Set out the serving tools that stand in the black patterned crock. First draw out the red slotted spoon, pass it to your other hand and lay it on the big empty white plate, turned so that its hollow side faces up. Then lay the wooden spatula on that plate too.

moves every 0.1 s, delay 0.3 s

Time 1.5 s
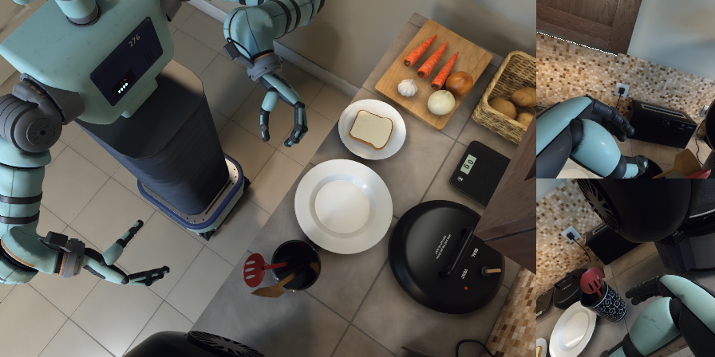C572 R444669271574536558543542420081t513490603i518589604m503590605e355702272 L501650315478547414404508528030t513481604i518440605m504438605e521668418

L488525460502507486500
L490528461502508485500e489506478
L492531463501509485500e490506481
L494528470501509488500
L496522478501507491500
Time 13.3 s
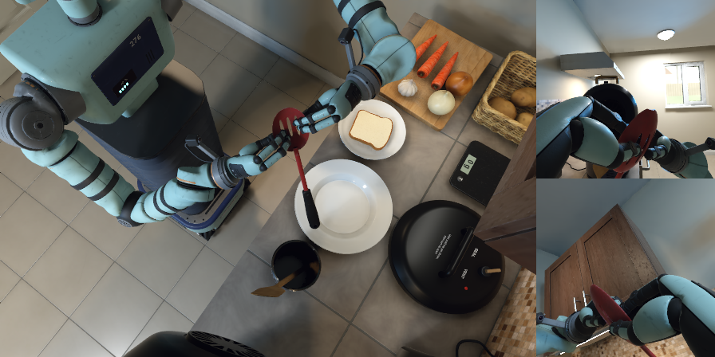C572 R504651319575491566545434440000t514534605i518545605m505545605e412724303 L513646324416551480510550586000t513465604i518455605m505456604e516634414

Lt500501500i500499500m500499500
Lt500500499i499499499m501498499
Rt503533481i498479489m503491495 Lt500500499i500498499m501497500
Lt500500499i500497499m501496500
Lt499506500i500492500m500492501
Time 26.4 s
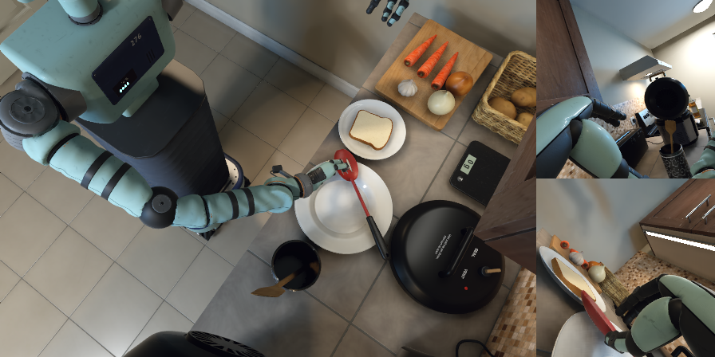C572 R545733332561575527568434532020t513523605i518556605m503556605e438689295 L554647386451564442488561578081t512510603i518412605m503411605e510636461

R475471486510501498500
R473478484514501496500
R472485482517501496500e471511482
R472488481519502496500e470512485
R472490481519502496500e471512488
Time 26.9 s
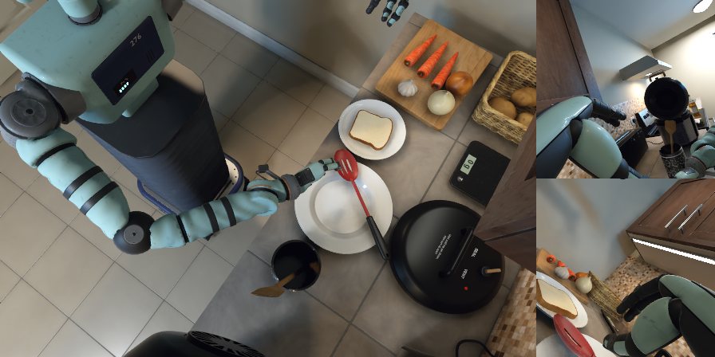C572 R537719327562572531567431527027t512519605i518559605m503559605e425690281 L554647385451564442488562578081t512510603i518412605m503411605e510636461

R473491480519502496500e472511491
R475491480519503496500
R476491479519503496500
R477492479518504496500
R478492479518504497500
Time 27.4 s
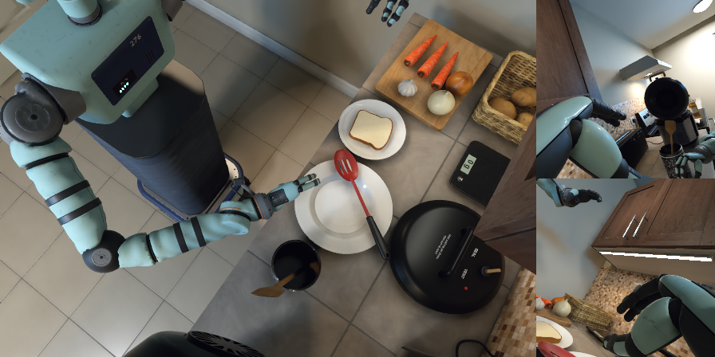C572 R521711316569553550562422498028t512519605i518560605m503560605e408697273 L554647385451564442488561578081t512510603i518412605m503411605e510636461

R478492480518504497500
R479493479518505497500
R481493479518506497500
R482493479518506497500
R482494479518507497500
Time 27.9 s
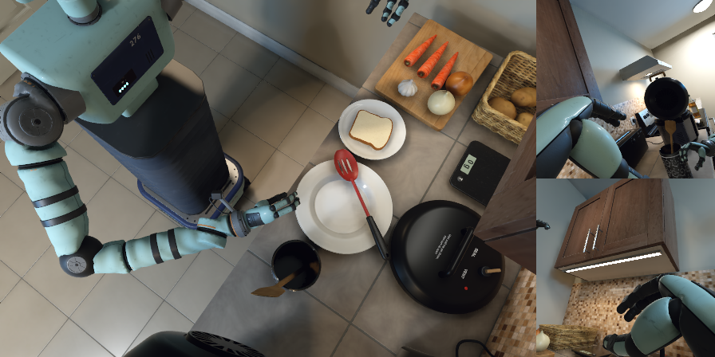C572 R509706305575529559556424466028t512519605i518560605m503560605e393704271 L554647385451564442488561578081t512510603i518412605m503411605e510636461

R483494479518507497500
R484494480517507497500
R485494480517507497500
R486495479517508497500
R487495479517508496500
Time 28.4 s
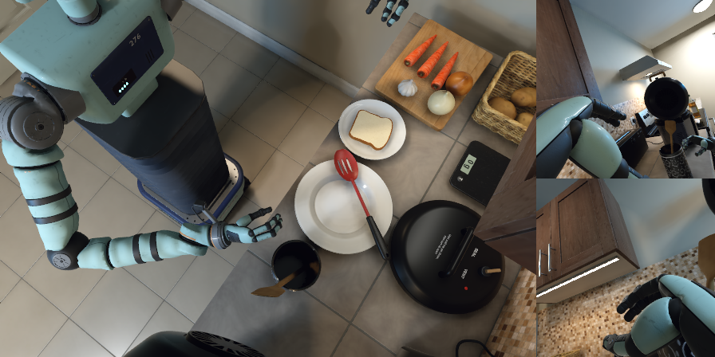C572 R499702293583505555547439436028t512519605i518560605m503560605e381713276 L554647385451564442488561578081t512510603i518412605m503411605e510636461

R488495479517508496500e494516519
R489495479517509497500e497515518
R490495480516509497500e499515519
R491496480516509496500e501510513
R491496479516509496500e501501502
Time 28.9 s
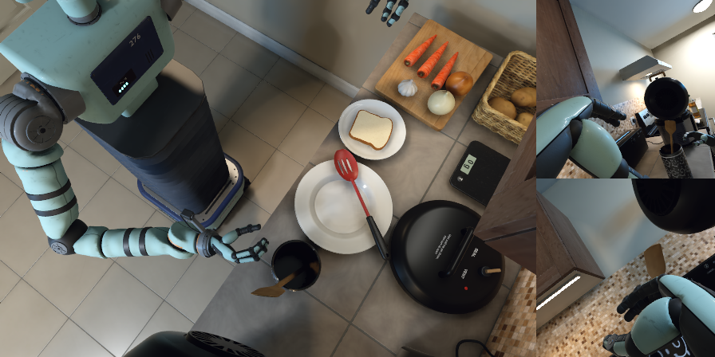C572 R492699280590484541533462414028t512519605i518560605m503560605e374723286 L554647385451564442488561578081t512510603i518412605m503411605e510636461

R492496479516510496500e501496495
R493496479516510496500e503495493
R494496479516510496500e505496494
R494497479516510495500e507498498
R495497480515510495500e509499498
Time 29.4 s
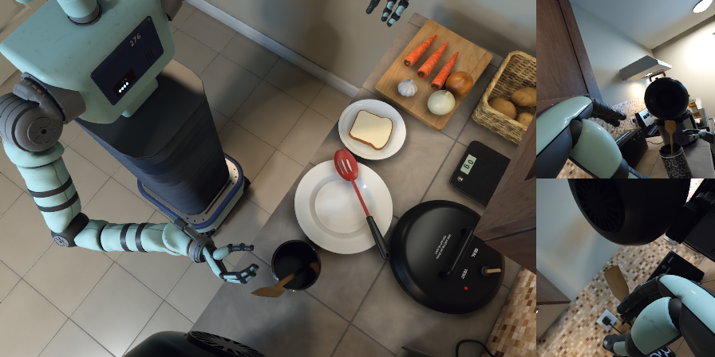C572 R488697268593469517515489402028t512519605i518560605m503560605e373726290 L554647385451564442488561578081t512510603i518412605m503411605e510636461

R496497483512508497500
R496497488508506498500
R497497494504503498500
hold
hold
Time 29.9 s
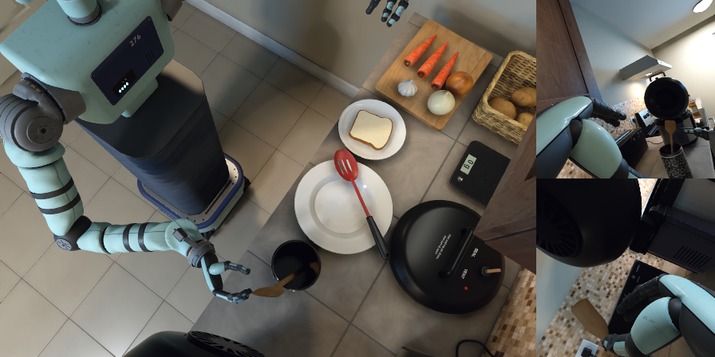C572 R486696256591461491498516401028t512519605i518560605m503560605e376725288 L554647385451565442488561578081t512510603i518412605m503411605e510636461

hold
hold
R499499500
R500499500
hold
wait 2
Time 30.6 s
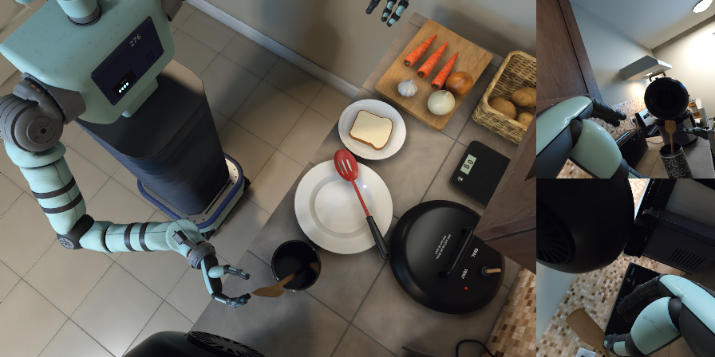C572 R485696254591459487495520402028t512519605i518560605m503560605e377726289 L554647385451565442488561578081t512510603i518412605m503411605e510636461

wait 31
R503496499500501500500t500502500i500498500m500499500
R508494498t500505499
R514491497500501500500t500502500m500498500
R519489496499501500500
R519489497e521490492
R515491497e516488489
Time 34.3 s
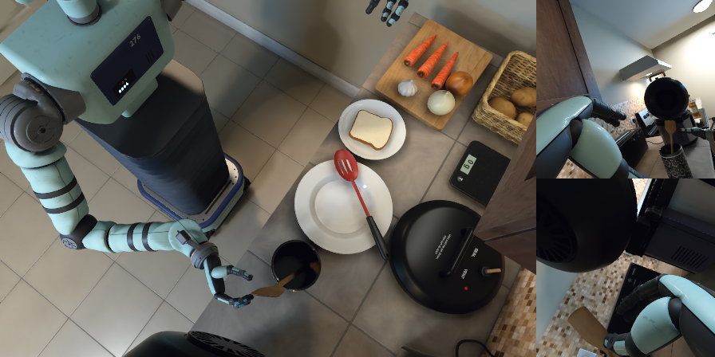C572 R487695254590459487495520402025t513521604i518558605m503559605e380725289 L554647385451565442488561578081t512510603i518412605m503411605e510636461

R509494498e511491492
R504496499
hold
hold
hold
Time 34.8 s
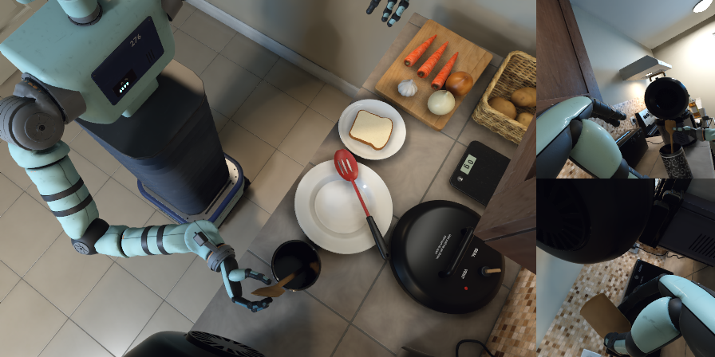C572 R497691252590459486494519402024t512521605i518558605m503558605e389721285 L554647385451564442488561578081t512510603i518412605m503411605e510636461

Rt500505500i500495500m500495500
hold
R499499500500501500500t500505500i500494500m500495500
Rt500505500i500494500m500495500
R498498500500500500500t500505500i500494500m500495500
Rt500505500i500494500m500494500
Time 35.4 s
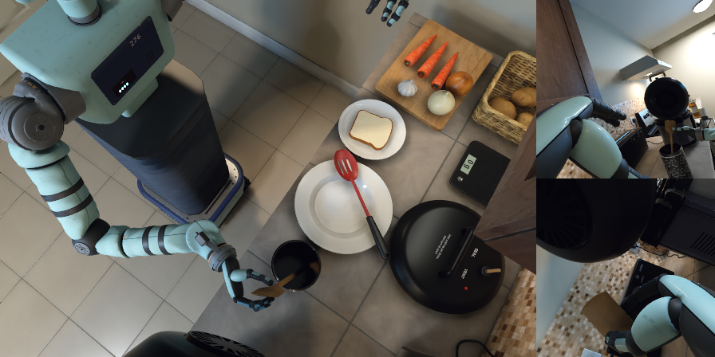C572 R497690252590459486494519402017t512524605i518554606m503554605e390721285 L554647385451564442488561578081t512510603i518412605m503411605e510636461

Rt500505500i500494500m500494500
Rt500506500i500494500m500494500
Rt500503499i500497499m500497499
Rt501513495i499490496m500497498
Rt503526487i498483491m501493495
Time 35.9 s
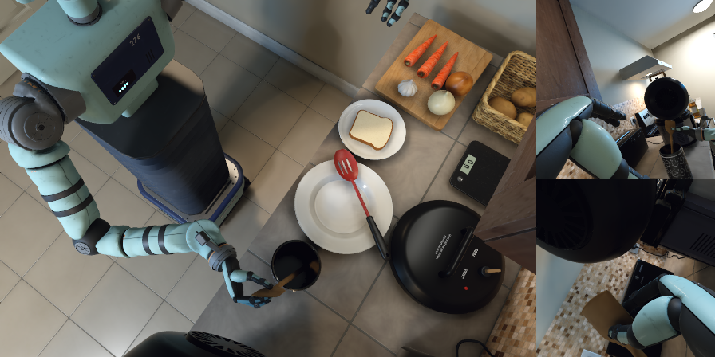C572 R497690252590460486493519402003t513531605i518546606m503546606e390721285 L554647385451564442488561578081t512510603i518412605m503411605e510636461

Rt505535480i498479488m501491495
Rt505533480i498479487
Rt504533481i497477487m500491495
Rm499490494
hold
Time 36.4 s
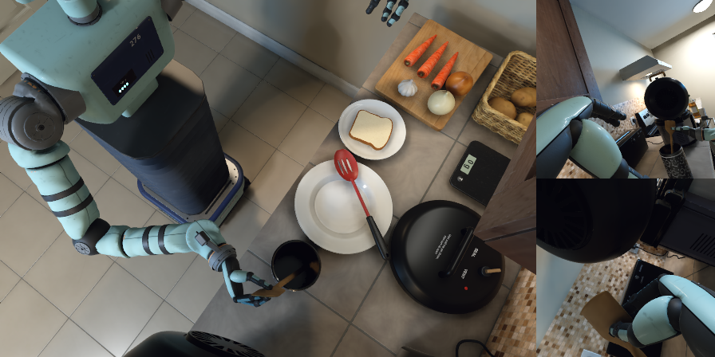C572 R497690252590460486493519402000t513533604i518543606m504543604e390721285 L554647385451564442488561578081t512510603i518412605m503411605e510636461

hold
hold
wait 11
R497495499
R496491499
R494485500e498492490
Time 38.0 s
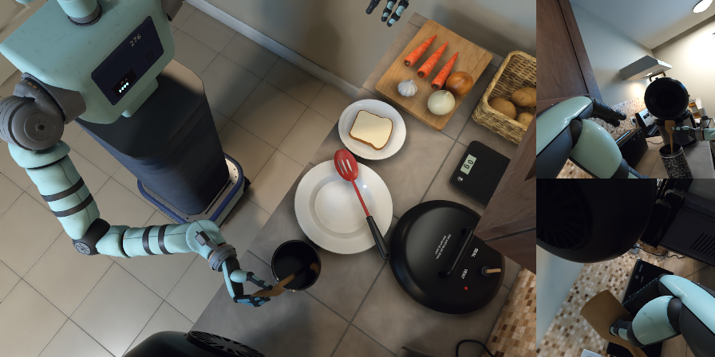C572 R497690252590460486493519402000t513534604i518544606m506543605e390721285 L554647385451564442488561578081t512510603i518412605m503411605e510636461

R492477500499500500500e495485483
R491468503496499500500e494477477
R491460506493497501500e493469471
R492453510489496501500e493462469
R494449513485495501500e494456470
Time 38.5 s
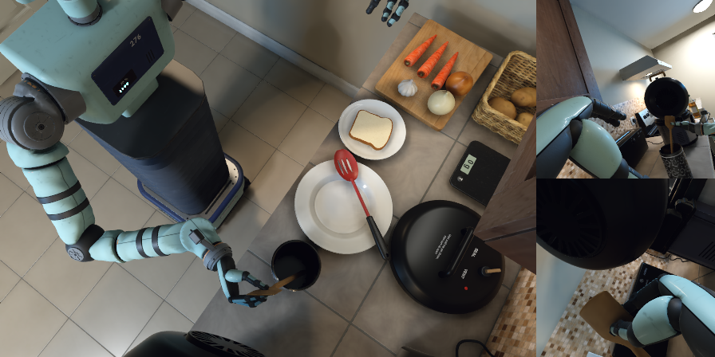C572 R496684252590460486493518402000t513534604i518543606m506543605e389717281 L554647385451564442488561578081t512510603i518412605m503411605e510636461

R495446515483494501500e493450472
R495447515483494502500t506532482e493449476
R497452515483494502500e495450481
R501459514483495501500e499458487
R508471512483496501500
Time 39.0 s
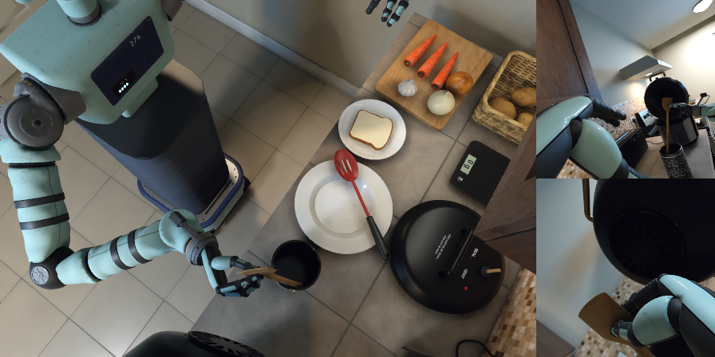C572 R492656259592461505502492400000t513534604i518543606m506544605e385695265 L554647385451565442488561578081t512510603i518412605m503411605e510636461

R515484511482498501500
R522497511481499500500
R526507511481500500500
R527511511481500501500
R526512511481500501500
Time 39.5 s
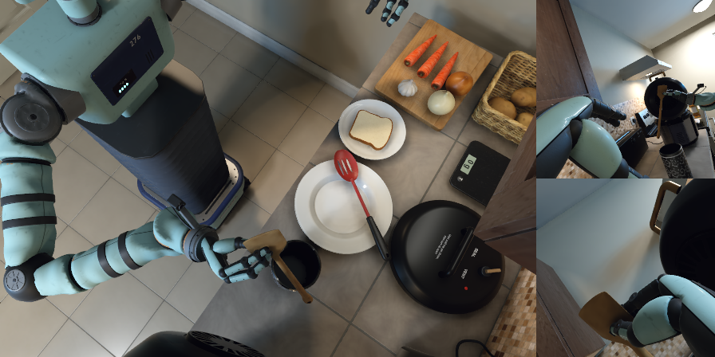C572 R498641267592468523509460409000t513534604i518543606m506544605e386677259 L554647385451565442488561578081t512510603i518412605m503411605e510636461

R524514513482500501500
R523515514482500502500
R522517515481500503500
R521519516481500503500
R520521518482499503500
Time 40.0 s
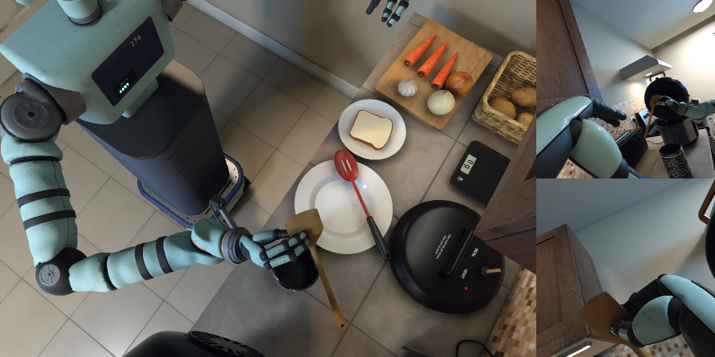C572 R513649274593480532510431429000t513534604i518543606m506544605e399678262 L554647385451565442488561578081t512510603i518412605m503411605e510636461

R518522519482499504500
R516525520481499505500
R515527522481498505500
R513529524482497505500t506532481
R512531525483497506500
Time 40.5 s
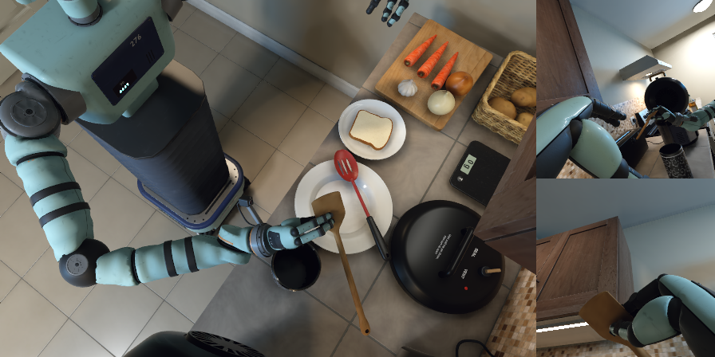C572 R524660283593496537515412454000t513534604i518543606m506544605e409677266 L554647385451565442488561578081t512510603i518412605m503411605e510636461

R510533526483497506500
R508536528483496506500
R505537529483496507500
R503538530484495507500
R502540530485494507500
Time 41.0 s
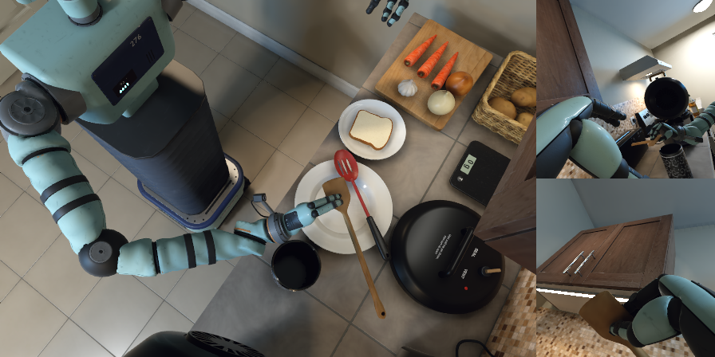C572 R533681298590521539526404491000t514534604i518543606m506544605e418677270 L554647385451565442488561578081t512510603i518412605m503411605e510636461

R500540531485494506500
R498540531486494506500
R497539530487493507500
R497533525489494506500
R497526520492496504500
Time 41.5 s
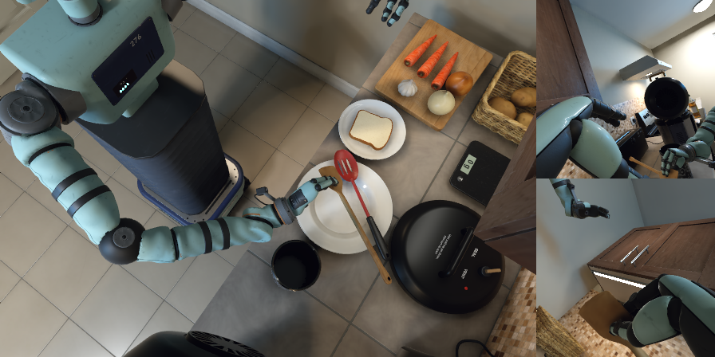C572 R535705315582543538537410522000t514534604i518543606m506544605e426679276 L554647385451565442488561578081t512510603i518412605m503411605e510636461

R497517513495497503500
R497510508496498502500
R497503504498499501500
hold
hold
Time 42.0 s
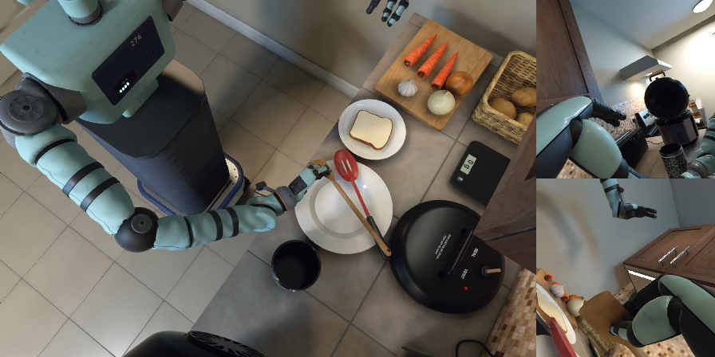C572 R535721326574556537542418540000t514534604i518543606m506544605e431681282 L554647386451564442488561578081t512510603i518412605m503411605e510636461

hold
hold
hold
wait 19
Rt507532481m499488494
hold
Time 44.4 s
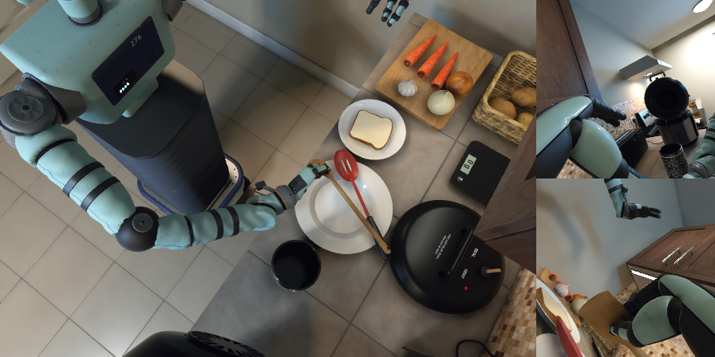C572 R534722327574557537542419541000t514534604i518543606m506544605e432681282 L554647385451564442488561578081t512510603i518412605m503411605e510636461

Rm500491496
Rm502500500
hold
Rt502532482i496475486m500497499
Rt501530483m500494497
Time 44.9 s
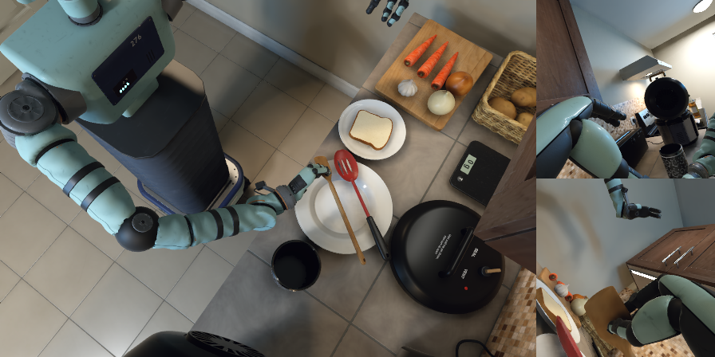C572 R534722327574557537542419541000t517534604i518544606m503540604e432681282 L554647385451564442488561578081t512510603i518412605m503411605e510636461

hold
hold
Rt501530482m501496498
hold
hold
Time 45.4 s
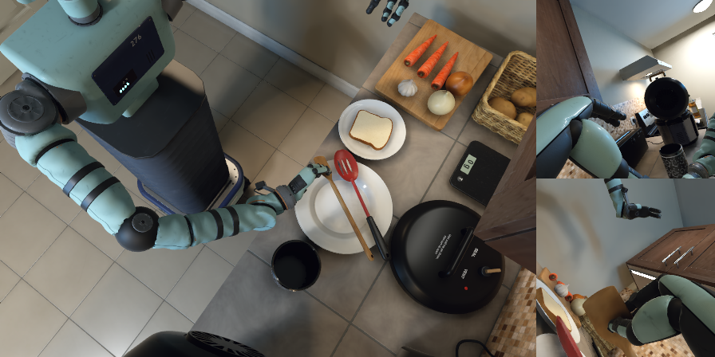C572 R534722327574557537542419541000t517535604i519545606m502542605e432681282 L554647385451564442488561578081t512510603i518412605m503411605e510636461

hold
Rt500530483
hold
hold
Rt500530483m501494497
hold
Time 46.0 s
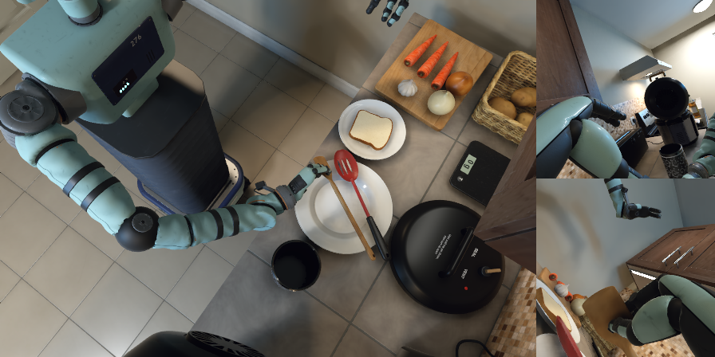C572 R534722327574557537542419541000t516535604i519545606m503543605e432681282 L554647385451564442488561578081t512510603i518412605m503411605e510636461

hold
hold
hold
Rt499530483
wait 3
Rm501492496
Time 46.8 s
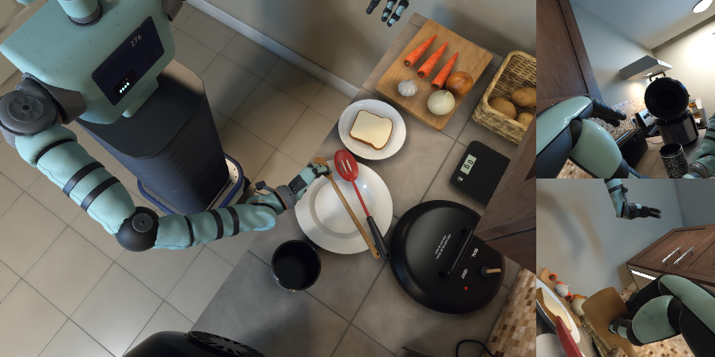C572 R534722327574557537542419541000t516535604i519545606m503543605e432681282 L554647385451564442488561578081t512510603i518412605m503411605e510636461

hold
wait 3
Rt499529483m501492495
hold
hold
hold
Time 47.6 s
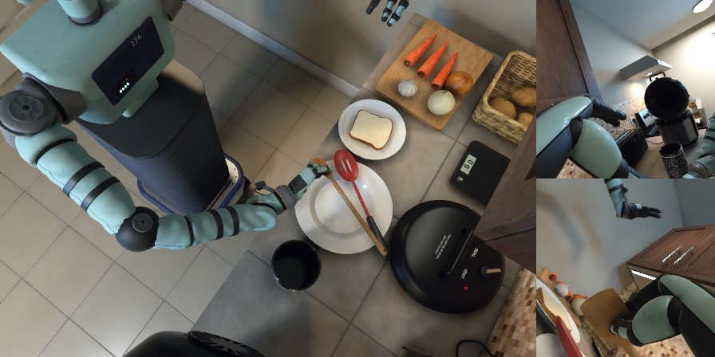C572 R534722327574557537542419541000t515535604i519545606m503544606e432681282 L554647385451564442488561578081t512510603i518412605m503411605e510636461

hold
hold
hold
hold
hold
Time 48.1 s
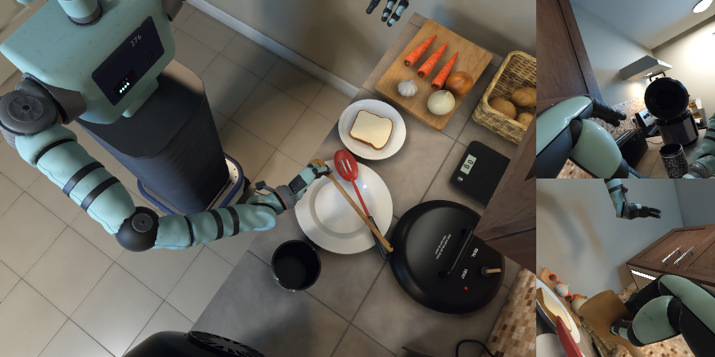C572 R534722327574557537542419541000t513535604i519544606m503545606e432681282 L554647385451564442488561578081t512510603i518412605m503411605e510636461

Rm501490495
hold
hold
hold
hold
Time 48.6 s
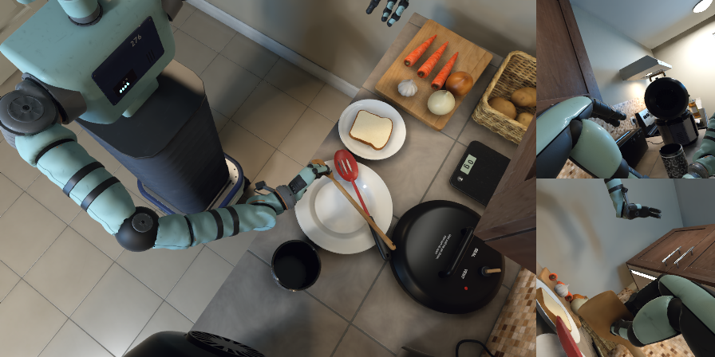C572 R534722327574557537542419541000t513535604i519544606m503545606e432681282 L554647385451564442488561578081t512510603i518412605m503411605e510636461

hold
hold
hold
hold
Rt500529484m501489494
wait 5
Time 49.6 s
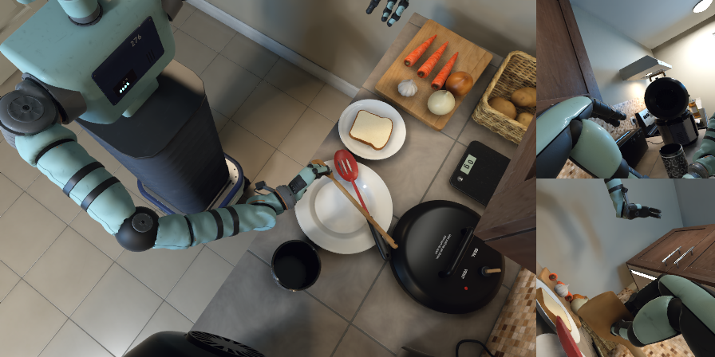C572 R534722327574557537542419541000t513535604i519544606m502545606e432681282 L554647385451564442488561578081t512510603i518412605m503411605e510636461

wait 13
Rt501529484i496476486m502488493
hold
hold
hold
hold
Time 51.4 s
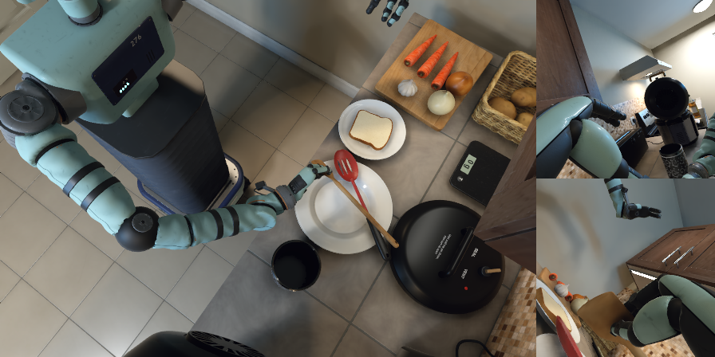C572 R534722327574557537542419541000t512534604i518543606m502545606e432681282 L554647385451564442488561578081t512510603i518412605m503411605e510636461

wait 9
Ri496475485m503488493
hold
hold
hold
hold
hold
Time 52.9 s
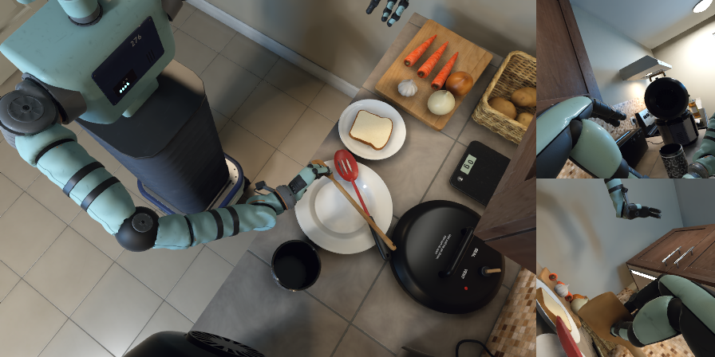C572 R534722327574557537542419541000t512534604i518543606m501544605e432681282 L554647385451564442488561578081t512510603i518412605m503411605e510636461

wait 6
Rt500529484m503487493
hold
hold
Ri497476485m499488493
Rt503530484i497477486m498488493
Rt510529485i498481488
Rt516523487i500495497
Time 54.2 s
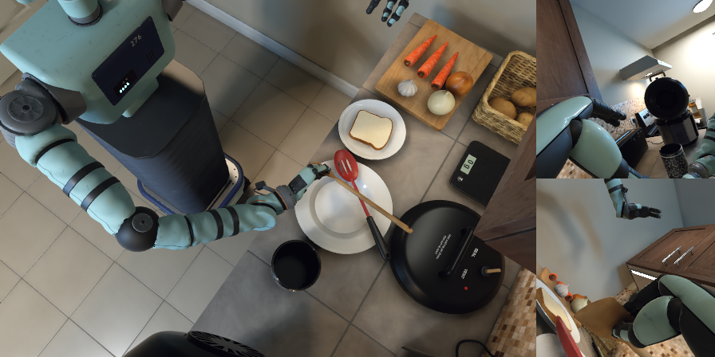C572 R534722327574557537542419541000t508534604i518540605m506545606e432681282 L554647385451564442488561578081t512510603i518412605m503411605e510636461

Rt515513493i500501501
Rt513506497
Rt511502500m498493496
Rt512503499
hold
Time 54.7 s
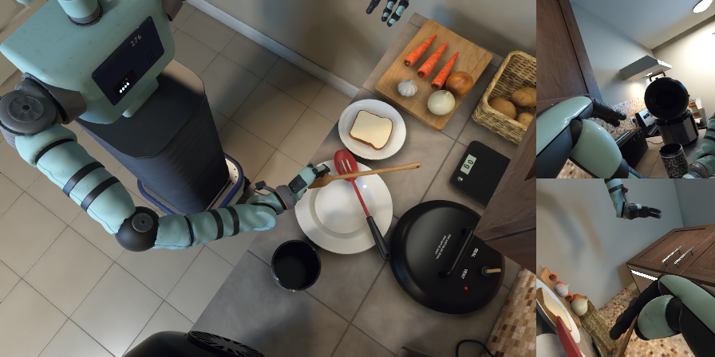C572 R534722327574557537542419541000t503558591i516524595m506540603e432681282 L554647385451564442488561578081t512510603i518412605m503411605e510636461

Rt513504499i500499500
hold
hold
Rt514503499i500500501m499494496
Rt513497504i500504503m499497498
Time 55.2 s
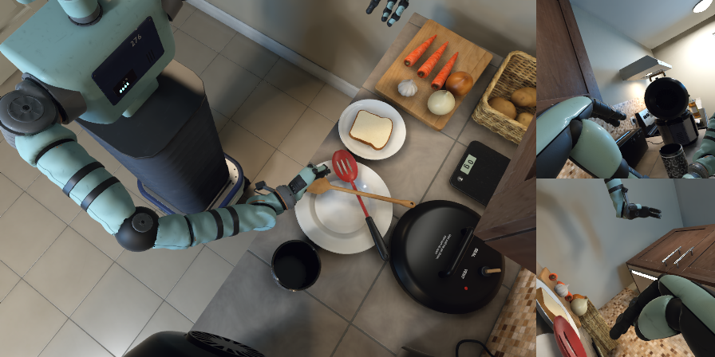C572 R534722327574557537542419541000t501557592i516524596m506539603e432681282 L554647385451564442488561578081t512510603i518412605m503411605e510636461

Rt511490508i501509505m499499500
Rt510484510i501511505m499502501
Rt510480511i502512506m499504502
Ri501507504m500504501
Rm500505501
